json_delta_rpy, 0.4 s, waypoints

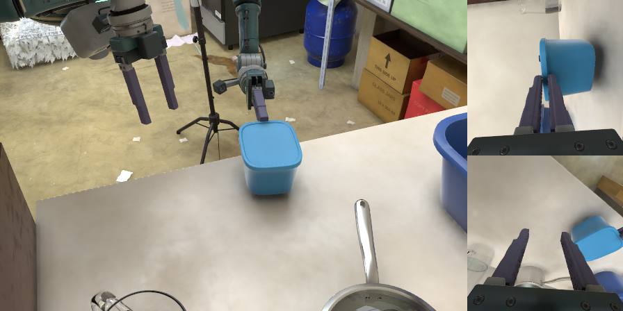R 343 52 212, 25 9 -97, -37 93 -1, 50. L 316 275 101, 94 -33 -1, -1 0 -100, 9. Camera 1012 -114 667, -70 32 -64, 43 90 -1

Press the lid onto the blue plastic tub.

{"right": {"position": {"x": 0.3, "y": -0.5, "z": 0.0}, "rotation": {"roll": 0.2, "pitch": 0.0, "yaw": -0.6}}, "left": {"position": {"x": -7.2, "y": 37.8, "z": 0.2}, "rotation": {"roll": -0.1, "pitch": -0.1, "yaw": 17.3}, "grip": 0.00}}
